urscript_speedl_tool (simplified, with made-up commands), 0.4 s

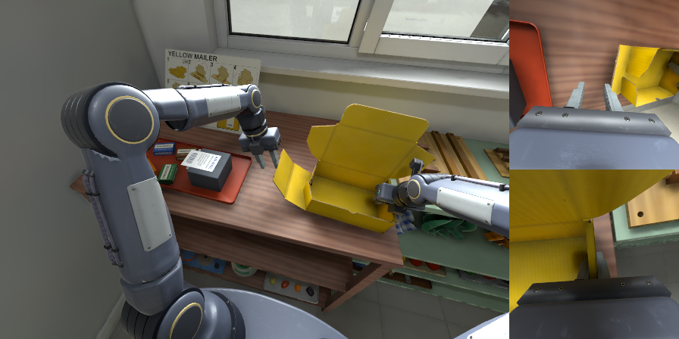R 404 575 381, 8 89 45, 95 6 -30, 9. L 46 490 465, 33 94 -10, 90 -34 -28, 36. Base. Head 18 48. Camera 596, 0 74 67, 100 0 0

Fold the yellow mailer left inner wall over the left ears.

right: speedl(in_tool([0.001, -0.003, 0.000, -0.05, 0.01, -0.04]), a=5)
right: rq_move(236)
left: speedl(in_tool([-0.001, 0.111, -0.002, -0.32, -0.01, 0.00]), a=5)
left: rq_move(171)
set_base([0.000, 0.000, 0.000])
set_head([0.00, 0.00])
